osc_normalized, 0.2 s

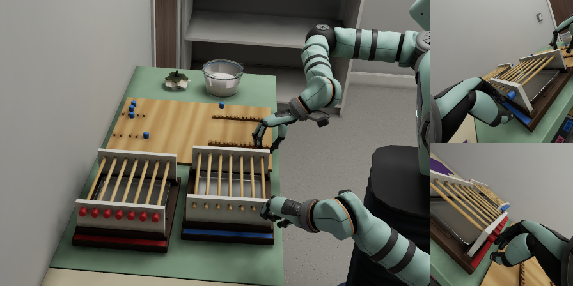R 477 131 90, 17 23 -96, 94 26 23, 14, tips 13 26 105, 20 53 105, 6 53 105. L 412 407 93, 27 -39 -88, -94 9 -33, 11, tips 13 -23 104, 13 -56 105, 6 -36 63. Base. Camera 337 1357 890, 18 -82 -54, -97 -25 4

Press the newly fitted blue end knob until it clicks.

[0.000, 0.000, 0.000, 0.000, 0.000, 0.000, 0.64, 0.000, 0.000, 0.000, 0.000, 0.000, 0.000, 0.000, 0.000, 0.000, 0.004, -0.026, -0.006, 0.013, -0.005, -0.002, 0.72, 0.000, 0.000, 0.000, 0.000, 0.000, 0.000, 0.000, 0.000, 0.000, 0.000, 0.000, 0.000]
